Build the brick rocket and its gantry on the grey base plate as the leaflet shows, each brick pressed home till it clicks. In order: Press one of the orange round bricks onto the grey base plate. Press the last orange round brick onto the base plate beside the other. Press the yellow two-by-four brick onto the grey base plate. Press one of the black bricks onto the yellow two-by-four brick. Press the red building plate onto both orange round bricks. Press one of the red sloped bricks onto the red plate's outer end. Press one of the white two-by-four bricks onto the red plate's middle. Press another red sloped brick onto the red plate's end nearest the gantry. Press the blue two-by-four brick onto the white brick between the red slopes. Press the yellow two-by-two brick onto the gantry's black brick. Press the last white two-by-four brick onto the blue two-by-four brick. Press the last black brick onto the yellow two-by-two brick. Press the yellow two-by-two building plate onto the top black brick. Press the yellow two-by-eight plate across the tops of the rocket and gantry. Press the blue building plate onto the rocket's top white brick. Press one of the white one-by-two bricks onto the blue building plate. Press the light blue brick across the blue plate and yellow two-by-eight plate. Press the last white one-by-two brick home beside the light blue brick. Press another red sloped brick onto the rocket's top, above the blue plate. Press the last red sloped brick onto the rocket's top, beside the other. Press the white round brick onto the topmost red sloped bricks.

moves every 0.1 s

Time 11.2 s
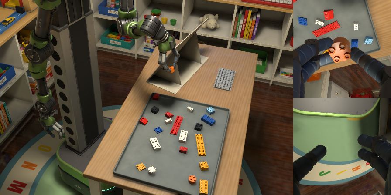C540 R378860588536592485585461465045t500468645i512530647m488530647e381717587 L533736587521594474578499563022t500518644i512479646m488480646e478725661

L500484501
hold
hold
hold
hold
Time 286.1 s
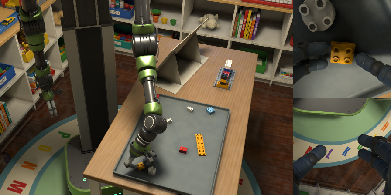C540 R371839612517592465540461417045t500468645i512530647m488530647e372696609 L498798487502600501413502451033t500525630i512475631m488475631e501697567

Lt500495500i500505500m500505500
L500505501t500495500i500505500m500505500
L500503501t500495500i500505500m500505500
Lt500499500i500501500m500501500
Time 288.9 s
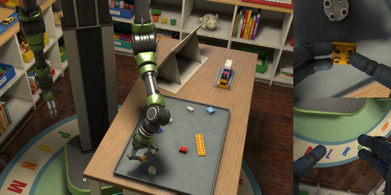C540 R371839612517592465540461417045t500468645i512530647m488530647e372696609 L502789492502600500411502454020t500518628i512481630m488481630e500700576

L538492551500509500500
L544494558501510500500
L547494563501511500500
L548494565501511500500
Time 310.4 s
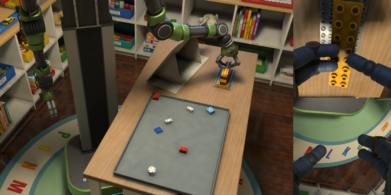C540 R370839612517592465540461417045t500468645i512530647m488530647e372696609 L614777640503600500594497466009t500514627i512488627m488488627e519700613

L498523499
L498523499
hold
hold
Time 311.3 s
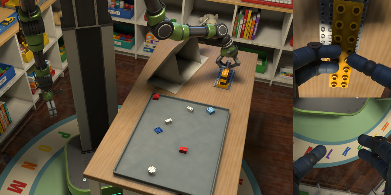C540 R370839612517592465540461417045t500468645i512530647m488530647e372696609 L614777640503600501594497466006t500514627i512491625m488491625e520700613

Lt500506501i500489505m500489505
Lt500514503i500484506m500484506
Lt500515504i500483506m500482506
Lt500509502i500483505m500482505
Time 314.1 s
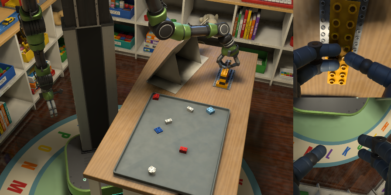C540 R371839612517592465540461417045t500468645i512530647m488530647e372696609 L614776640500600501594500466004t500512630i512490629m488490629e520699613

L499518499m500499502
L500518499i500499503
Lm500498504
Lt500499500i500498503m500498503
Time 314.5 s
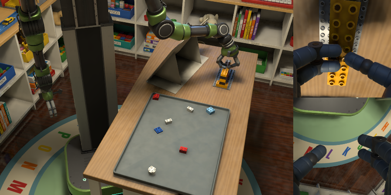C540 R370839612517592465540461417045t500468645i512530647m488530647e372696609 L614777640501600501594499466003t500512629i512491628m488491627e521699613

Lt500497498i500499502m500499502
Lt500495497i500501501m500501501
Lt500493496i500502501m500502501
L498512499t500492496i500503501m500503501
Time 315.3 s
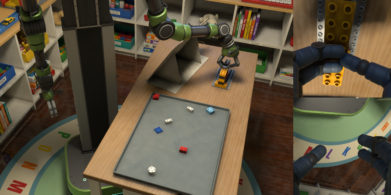C540 R371839612517592465540461417045t500468645i512530647m488530647e372696609 L614776639500600501594500466000t500505625i512494627m488494627e520700613

L499479500t500510503i500490503m500490503
L499482499t500516504i500481503m500486503
Lt500522504i500481502m500481502
Lt500517502m500485501
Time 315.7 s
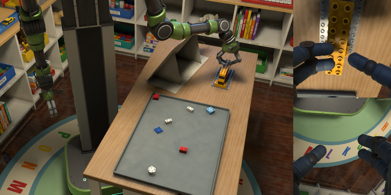C540 R371839612517592465540461417045t500468645i512530647m488530647e372696609 L614770639500600501594500466023t500520629i512478631m488481631e519700612

hold
Lt500504500
hold
L499500499t500495500i500505500m500505500
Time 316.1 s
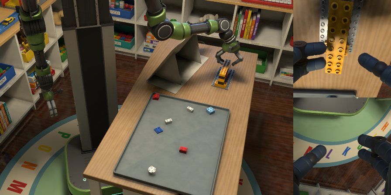C540 R371839612517592465540461417045t500468645i512530647m488530647e372696609 L614770639500600500594500466040t500530630i512472631m488472631e519700612

L497501496500501500500t500488500i500512500m500512500
L494503491t500488500i500512500m500512500
L491505487500502500500t500488500i500512500m500513500
L489507483t500497499i500502499m500503499
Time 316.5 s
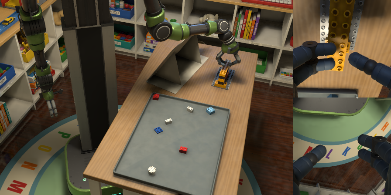C540 R371839612517592465540461417045t500468645i512530647m488530647e372696609 L612771637500600500593500464013t500516630i512485631m488486631e517700611

L488508481499502500500t500491495i500507497m500507497
L488507481499502500500t500498499i500502499m500502499
L489506483t500492496i500507497m500507497
L490506485500501500500t500500502i500501501m500501501
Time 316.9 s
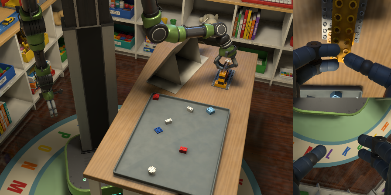C540 R371839612517592465540461417045t500468645i512530647m488530647e372696609 L608773631500600500593500462002t500510626i512490629m488490629e513702609

L494504490500501500500t500497499i500502499m500502499
Lt500503503i500498502m500498502
L499505498t500502502i500499501m500499501
L499508499
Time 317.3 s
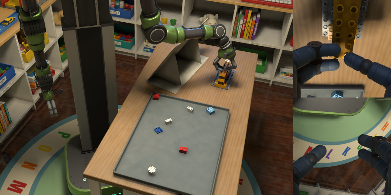C540 R371839612517592465540461417045t500468645i512530647m488530647e372696609 L607774629500600500592500462005t500511629i512489630m488490630e511702608

L500509499i500500501m500500501
L500509499
L500508500
L499508500
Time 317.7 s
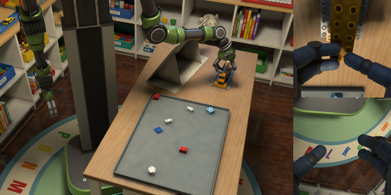C540 R371839612517592465540461417045t500468645i512530647m488530647e372696609 L607776629500600500592500462004t500511628i512489631m488490631e512702608

L498510500
L498512500t500501502
L498513500
Lt500502503
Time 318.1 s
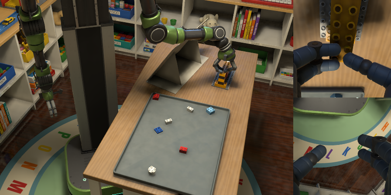C540 R370839612517592465540461417045t500468645i512530647m488530647e372696609 L608776629501600500592499462003t500510628i512490630m488490630e512702608

Lm500499501
Lt500503504
hold
Lt500504504
L498510500t500505505
L497506500i500499502m500499502
L498500500
L498494500t500506506
L498488500t500515504i500490500m500490500
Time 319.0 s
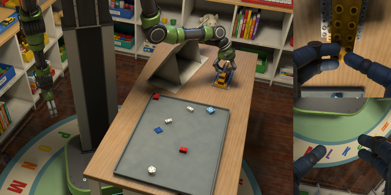C540 R371839612517592465540461417045t500468645i512530647m488530647e372696609 L607775629500600500592500462005t500512630i512489632m488489632e512702608

L499483499t500525501i500483499m500483499
L499483499t500518498i500484499m500484499
Lt500506497
Lt500498498
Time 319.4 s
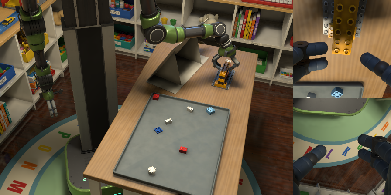C540 R371839612517592465540461417045t500468645i512530647m488530647e372696609 L607770629500600500592500462043t500533631i512473631m488473631e511702608

L500499500
hold
hold
hold
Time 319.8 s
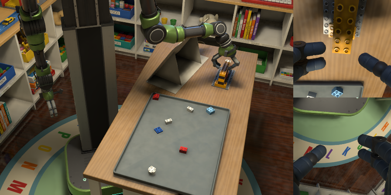C540 R371839612517592465540461417045t500468645i512530647m488530647e372696609 L607770629500600500592500462042t500530630i512471631m488471631e511702608

L493502492500507500500
L486503483500516500500
L476505472500526500500
L469507464500534500500
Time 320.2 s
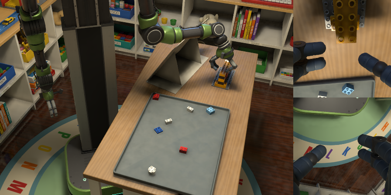C540 R371839612517592465540461417045t500468645i512530647m488530647e372696609 L602771624500600500584500445042t500530630i512471631m488471631e508703607

L465508458500539500500
L463508455500542500500
L462508454500543500500
L462508454500544500500
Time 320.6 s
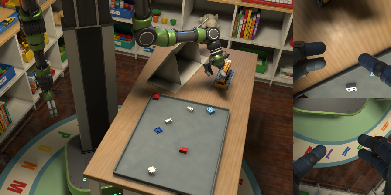C540 R371839612517592465540461417045t500468645i512530647m488530647e372696609 L590773610500600501550501414042t500530630i512471631m488471631e500703604

L462508454500544500500
L462508454500544501500
L462508454499543501500
L461509454499543501500
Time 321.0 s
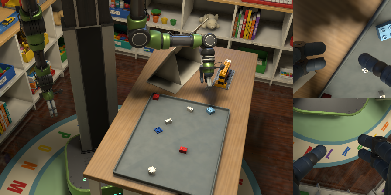C540 R371839612517592465540461417045t500468645i512530647m488530647e372696609 L578775596500600501504501400042t500530630i512471631m488471631e494704602

L461509454499543500500
L461509455500544500500
L462508455500544500500
L461508455500543501500
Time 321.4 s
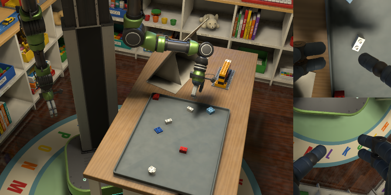C540 R371839612517592465540461417045t500468645i512530647m488530647e372696609 L565778581502600502456502410042t500530630i512471631m488471631e488703602

L462508454500543501500
L462509454500543501500
L461509454499544501500
L461509455499544501500
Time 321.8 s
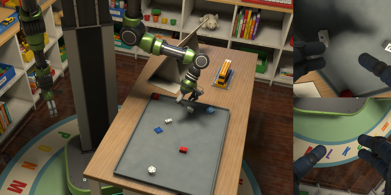C540 R371839612517592465540461417045t500468645i512530647m488530647e372696609 L552780567502600501419502441042t500530630i512471631m488471631e487703605

L461509455499543500500
L462508455499543500500
L462508454500543500500
L462508455500543501500
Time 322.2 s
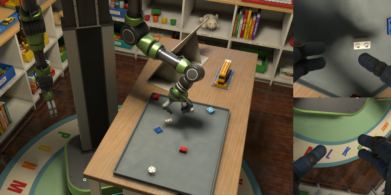C540 R371839612517592465540461417045t500468645i512530647m488530647e372696609 L539782553503600500401503486042t500530630i512471631m488471631e489703606

L463508455500542501500
L465508458499540501500
L470507463499534500500
L475506471499528500500
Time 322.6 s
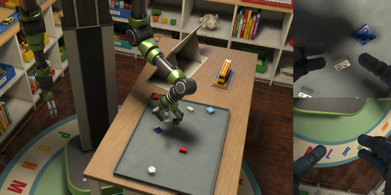C540 R371839612517592465540461417045t500468645i512530647m488530647e372696609 L528785540502600499404502528042t500530630i512471631m488471631e495704602

L484504481499518500500
hold
hold
L500501499500501501500
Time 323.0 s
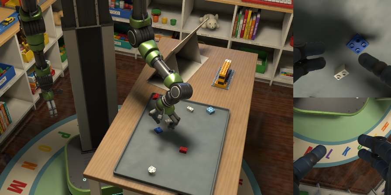C540 R371839612517592465540461417045t500468645i512530647m488530647e372696609 L525785537502600498408503539042t500530630i512471631m488471631e496704600

hold
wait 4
L500501501
hold
hold
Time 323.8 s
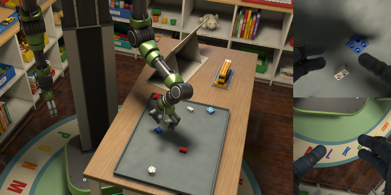C540 R371839612517592465540461417045t500468645i512530647m488530647e372696609 L525785537501600499408502540042t500530630i512471631m488471631e497704600

B499499504
B497497516
B495494532
L500501501 B492491546
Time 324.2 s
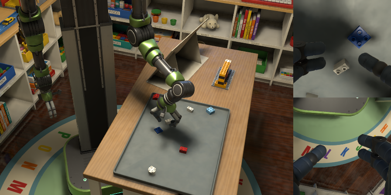C540 R369839609518592466544462419045t500468645i512530647m488530647e370696606 L527785542501600499406502535042t500530630i512471631m488471631e495704603

L499501501 B490489557
B489487565
B488486568
B489487565
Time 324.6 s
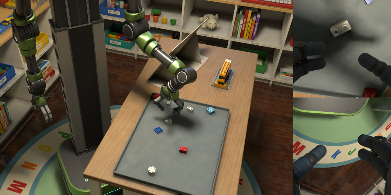C540 R363839600524592470559461429045t500468645i512530647m488530647e365696597 L531785564502600499401502517042t500530630i512471631m488471631e489704618

B490489558
B492491547
B495494533
B498497516
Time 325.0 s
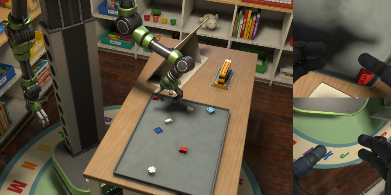C540 R360839591529592474568461438045t500468645i512530647m488530647e363696589 L532785580502600499400502502042t500530630i512471631m488471631e482704628

hold
hold
hold
hold
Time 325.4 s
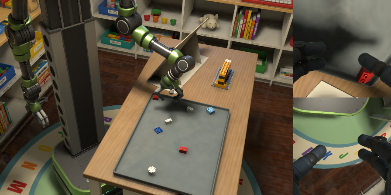C540 R361839591529592474569461438045t500468645i512530647m488530647e363696589 L532785581502600499400502501042t500530630i512471631m488471631e482704628

hold
L496501491500507500500
L493502481500514500500
L489502467500523500500
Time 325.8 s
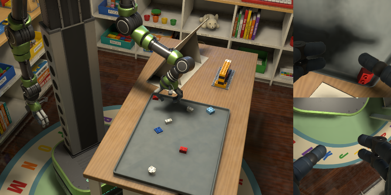C540 R361839591529592474569461438045t500468645i512530647m488530647e363696589 L531785579502600499400502507042t500530630i512471631m488471631e482703627

L486503458500530499500
L484503451499535499500
L482503447499538499500
L481502446499539499500
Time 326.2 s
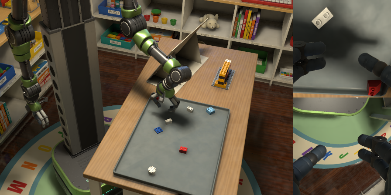C540 R361839591529592474569461438045t500468645i512530647m488530647e363696589 L526786564503600498409503542042t500530630i512471631m488471631e488703620

L481502446500539499500
L482502451500537500500
L484503456501533501500
L487507466501526501500
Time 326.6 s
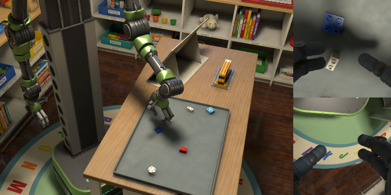C540 R361839591529592474569461438045t500468645i512530647m488530647e363696589 L520787548502600498434503575042t500530630i512471631m488471631e492700606

L491510475501519501500
L495509485
L497505493500506500500
hold
